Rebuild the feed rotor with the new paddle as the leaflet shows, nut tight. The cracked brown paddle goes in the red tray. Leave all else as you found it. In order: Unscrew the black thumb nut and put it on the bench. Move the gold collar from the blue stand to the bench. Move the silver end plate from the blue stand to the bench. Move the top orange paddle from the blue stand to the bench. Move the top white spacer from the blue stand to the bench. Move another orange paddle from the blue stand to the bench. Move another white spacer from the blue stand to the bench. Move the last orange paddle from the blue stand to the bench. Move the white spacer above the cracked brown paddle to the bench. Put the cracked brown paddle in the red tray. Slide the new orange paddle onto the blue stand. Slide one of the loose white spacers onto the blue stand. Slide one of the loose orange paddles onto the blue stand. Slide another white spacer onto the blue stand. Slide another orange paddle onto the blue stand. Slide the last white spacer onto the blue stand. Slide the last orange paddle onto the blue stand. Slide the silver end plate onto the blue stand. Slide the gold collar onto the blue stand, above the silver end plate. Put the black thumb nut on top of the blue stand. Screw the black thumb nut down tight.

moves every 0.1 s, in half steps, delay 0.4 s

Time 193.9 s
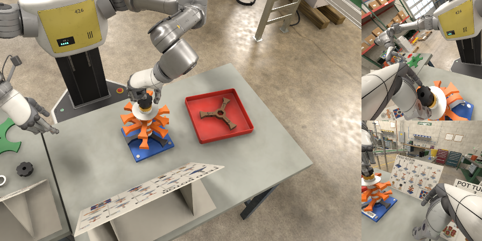C556 R410691375535591523555500416039t512513634i516589636m507547580r489544571e293644404 L480684397500600500600500497043t512491634i516410636m507452573r489455565e517653475

L565496547500466500500m500500501
L568496537500462500500i500501500
L558498508500464500500i499509500e520494538
L545500473500472500500i498512500
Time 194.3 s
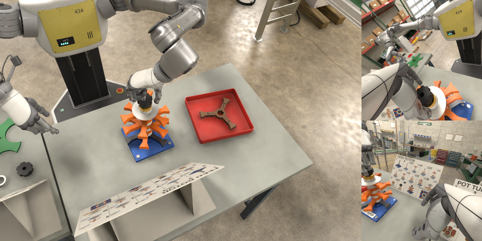C556 R410691375535591523555500416039t512513634i516589636m507547580r489544571e293644404 L484683400500600500600500504042t512489634i516409636m507453579r489456571e521653481

L523502452498476500500i495508500
L489502449500472500500i497500500
L459500468500468498500i496496500
L439496495498468498500i497492500
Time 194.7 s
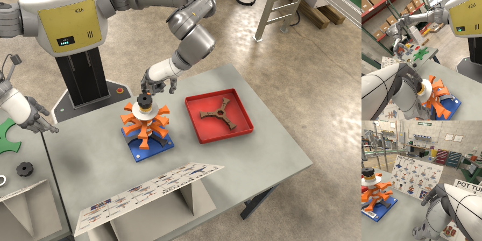C556 R410690376535591523555500416039t512513634i516589636m507547580r489544571e293644404 L496683403500600500596500527039t512489634i520413636m507453580r489456571e526653490

L435496524498468498500i498488500e511480537
L439498551498470500500i500488500e518476558
L464496570498470500500e524480571
L498498571498470502500i502505500e525488575
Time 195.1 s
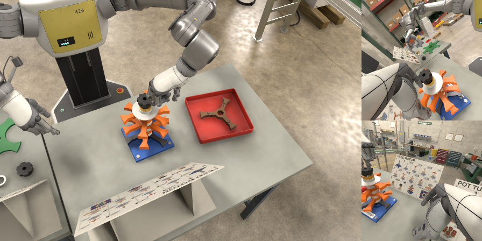C556 R410691374535591523555500416039t512513634i516589636m507547580r489544571e293644404 L493684395500600501589499545036t512489634i515420635m507453580r489456571e526651489

L528500555500470502500i502509501e520492568
L549502529500470502500i501512501e511492551
L553502501500468500500i498514500e506496527
L544502471500464500500i495510499e498496498
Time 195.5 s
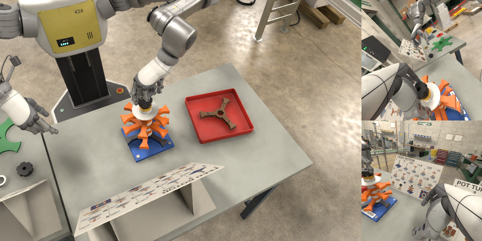C556 R409690375536591523555500416039t512513634i516589636m507547580r489544571e293644405 L483683407501600500574500568047t512489634i515399634m507453580r489456571e530646504

L516504453500464500500i497501500
L481500452500466498500i497496500
L450498465500468498500i498493501
L429498486498470498500i499490501
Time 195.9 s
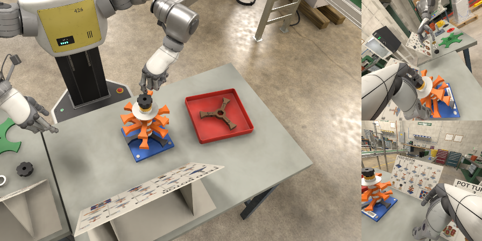C556 R410691375535591523555500416039t512513634i516589636m507547580r489544571e293644404 L493684408500600500557500582038t512489634i517417635m507453580r489456571e531645511

L423498515498470500500i501493500
L434498544500470498500
L462498558500470498500i503509501
L496498559498470500500i502514501e504484540
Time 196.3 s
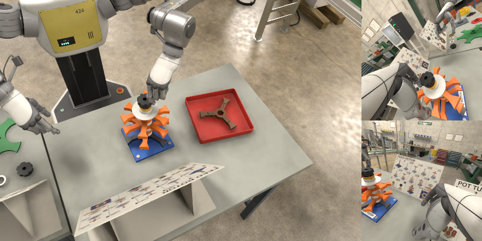C556 R411691375535591523555500416039t512513634i516589636m507547580r489544571e293644404 L487684400500600500534500594043t512489634i513405635m507453580r489456571e528641506

L525500547500470502500i500516501
L548500525500468500500i498514500
L550502495500466500500i497505499
L531502465502466500500i498500500
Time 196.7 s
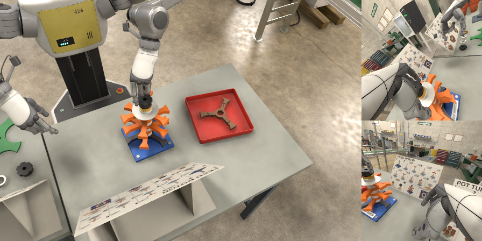C556 R409691375536591523555500416039t512513634i516589636m507547580r489544571e293644405 L476684410500600499512501599045t512489634i519402635m507453580r489456571e528636512

L505500451502468500500i498497500
L476498447500468498500i499491501
L451498455500468498500i500488501e461478425
L425498472500472498500i501491500e456472430
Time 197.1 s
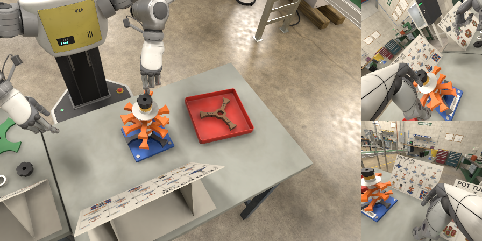C556 R410691375535591523555500416039t512513634i516589636m507547580r489544571e293644404 L485684411500600499491501600037t512489634i517419635m507453580r489456571e528636513

L421498501500472498500i503501500e460474447
L436498531498470498500i504508501e470474472
L465498550498470500500i502514501
L498498555500468500500i499516501
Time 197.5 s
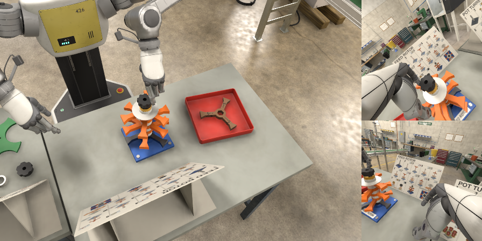C556 R411691375535591523555500416039t512513634i516589636m507547580r489544571e293644404 L479685401500600500464500593046t512489634i513400634m507453580r489456571e521632499

L528500542502466500500i497513500
L547502517502466500500i497504500
L545502488502468500500i498500500
L530500459502468500500i498496500
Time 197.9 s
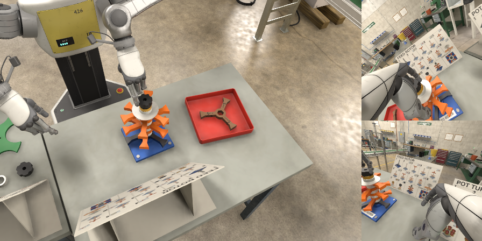C556 R409691375536590523555500416039t512513634i516589636m507547580r489544571e293644405 L469684407500600499447501585043t512489634i521407636m507453580r489456571e517627497

L510500442502468500500i499491500
L482500434500468498500i501488501e444492423
L451500438500472498500i502494500e432486419
L430500462500472498500e429486427
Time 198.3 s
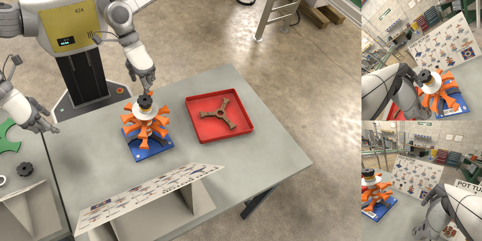C556 R410691375535591523555500416039t512513634i516589636m507547580r489544571e293644404 L479685408500600500426500567035t512489634i515421635m507453580r489456571e515626496

L428498494498470498500i503508501
L444496530498470500500i502513501
L471496551500470500500i500515501
L506500558502468500500i497510500
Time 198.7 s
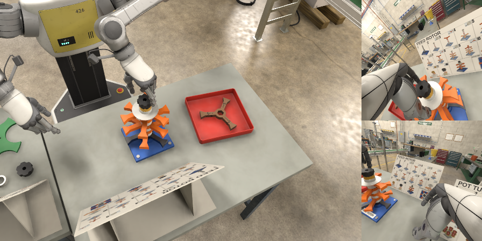C556 R410691374535591523555500416039t512513634i516589636m507547580r489544571e293644404 L474685396500600501413500550046t512489634i515399634m507453580r489456571e503624480

L534500540500466500500
L554500510502466500500i498498500
L556500482502468500500i499495500e488500488
L546500453502468500500i499490500e461494469
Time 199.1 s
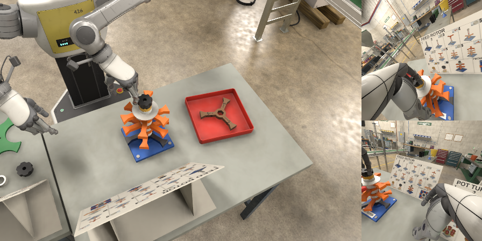C556 R409691375535591523555500416039t512513634i516589636m507547580r489544571e293644404 L465685403500600499404500526039t512489634i518414636m507453580r489456571e497620479

L530500431500468500500i501489500e448506447
L514500417498470500500i503494500e440520434
L509502448500472498500e441508452
L516498514498470498500i501502500e469482498
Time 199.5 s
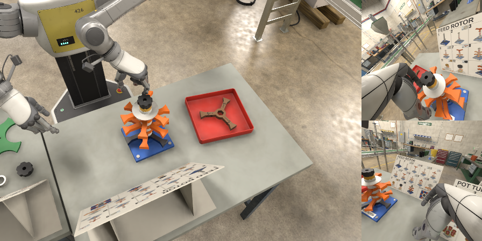C556 R410691375535591523555500416039t512513634i516589636m507547580r489544571e293644404 L475685403500600500400500505038t512489634i514415635m507453580r489456571e495619477

L520492552496476499500i500503500e493470523
L516494540498488498500
hold
L500502498502500500500
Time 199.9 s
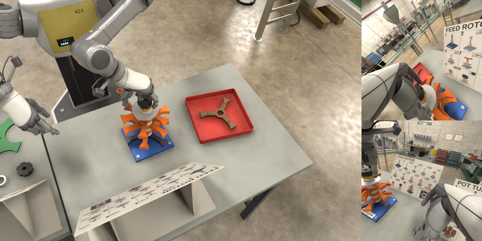C556 R410692374535590524555501416039t512513634i516589636m507547580r489544571e293644404 L479686391500600501402500478043t512489634i517406635m507453580r489456571e485619470

Li500501500
L501496504500512500500i500504500
L501496506500540500500t500498500i499506500
L501498504500548500500i499505500
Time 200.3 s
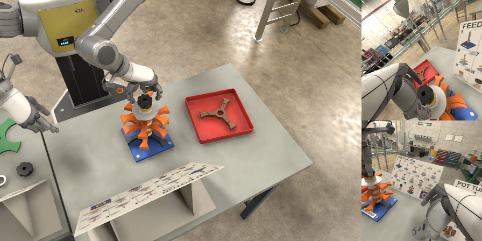C556 R410691375535591523555500416039t512513634i516589636m507547580r489544571e293644404 L481685397500600500404500473042t512489634i517409635m507453580r489456571e485617472

L501498504498528500500i500505500
Lt500498500i500505500
Li500505500
Lt500498500i500505500
